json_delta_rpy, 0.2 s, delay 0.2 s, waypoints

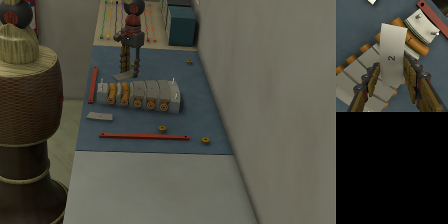R 491 19 144, -1 0 -100, -79 62 0, 46. Base. Camera 641 -1599 935, 1 86 -51, 99 4 10

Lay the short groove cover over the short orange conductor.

{"arm": {"position": {"x": -6.8, "y": 16.6, "z": 1.3}, "rotation": {"roll": 0.3, "pitch": 0.3, "yaw": 18.2}, "grip": 0.26}, "base": {"forward": 0.4, "left": -0.1, "turn_left": 0.0}}
